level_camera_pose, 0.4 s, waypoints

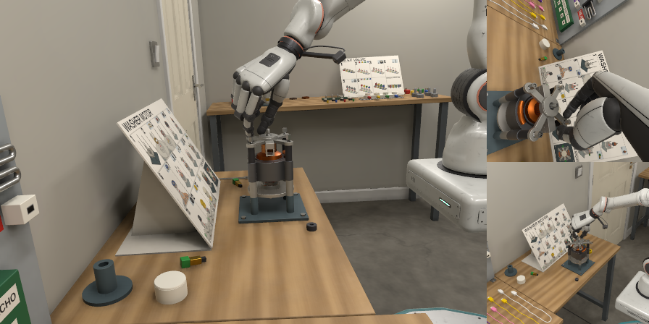R 21 170 909, -25 94 25, -72 0 -70, 7, tips 22 46 177, 22 86 178, 9 62 106, -14 57 94, -31 56 84. Base. Camera 1165, -2 27 96, 100 6 0
R505542477475594525428500430007t500500500i500500500m500500500r500500500l500500500 B500500500

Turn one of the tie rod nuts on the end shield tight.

R498543479476594525428500430006t500501500m500500499l501500500
